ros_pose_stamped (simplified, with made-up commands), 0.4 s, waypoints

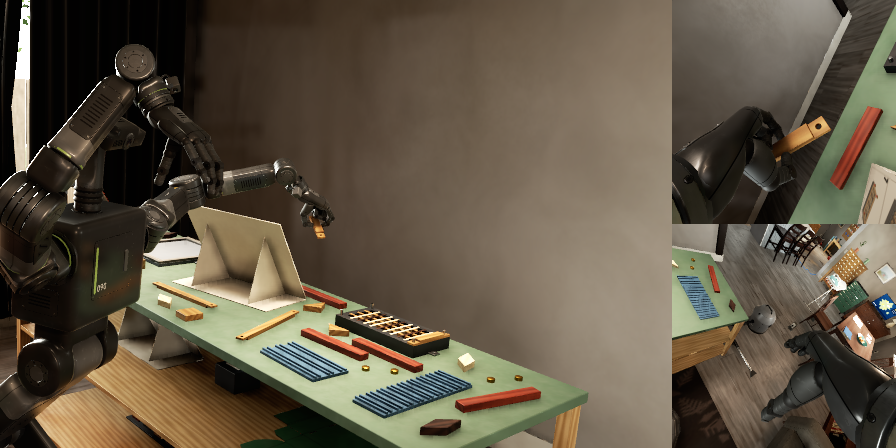R 422 -272 1362, 0 0 -100, 100 0 0, 96, tips 15 -12 123, 21 106 124, 4 106 125, -13 107 122, -28 104 102. L 312 790 1088, -7 27 -96, -85 -53 -9, 10, tips 18 -29 107, 18 -63 108, 6 -45 62, -10 -43 56, -22 -42 50. Base. Camera 1083 -1491 1572, -29 94 -19, 95 31 7
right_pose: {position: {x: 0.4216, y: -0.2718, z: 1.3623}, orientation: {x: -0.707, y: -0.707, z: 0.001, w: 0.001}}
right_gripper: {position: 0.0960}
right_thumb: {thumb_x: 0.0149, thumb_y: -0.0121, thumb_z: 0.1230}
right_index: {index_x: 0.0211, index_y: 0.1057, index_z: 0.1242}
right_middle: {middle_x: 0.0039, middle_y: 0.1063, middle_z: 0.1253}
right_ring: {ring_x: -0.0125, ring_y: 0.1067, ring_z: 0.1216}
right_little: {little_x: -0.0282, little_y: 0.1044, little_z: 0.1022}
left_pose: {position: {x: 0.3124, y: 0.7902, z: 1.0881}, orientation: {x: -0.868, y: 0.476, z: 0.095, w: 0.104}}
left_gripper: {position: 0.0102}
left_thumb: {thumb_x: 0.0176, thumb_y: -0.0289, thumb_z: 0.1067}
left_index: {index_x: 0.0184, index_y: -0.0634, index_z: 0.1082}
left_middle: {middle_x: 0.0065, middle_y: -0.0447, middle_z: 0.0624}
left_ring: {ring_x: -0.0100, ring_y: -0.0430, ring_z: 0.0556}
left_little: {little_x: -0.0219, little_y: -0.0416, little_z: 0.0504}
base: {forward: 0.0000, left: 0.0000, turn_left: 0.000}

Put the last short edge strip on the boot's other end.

right_pose: {position: {x: 0.4233, y: -0.2729, z: 1.3614}, orientation: {x: -0.707, y: -0.707, z: 0.000, w: 0.001}}
right_thumb: {thumb_x: 0.0149, thumb_y: -0.0120, thumb_z: 0.1231}
left_pose: {position: {x: 0.3139, y: 0.7892, z: 1.0882}, orientation: {x: -0.870, y: 0.474, z: 0.093, w: 0.098}}
left_gripper: {position: 0.0000}
left_thumb: {thumb_x: 0.0177, thumb_y: -0.0353, thumb_z: 0.1041}
left_index: {index_x: 0.0191, index_y: -0.0544, index_z: 0.1045}
left_middle: {middle_x: 0.0064, middle_y: -0.0440, middle_z: 0.0630}
left_ring: {ring_x: -0.0101, ring_y: -0.0432, ring_z: 0.0555}
left_little: {little_x: -0.0211, little_y: -0.0406, little_z: 0.0512}
base: {forward: 0.0832, left: -0.0474, turn_left: 0.003}
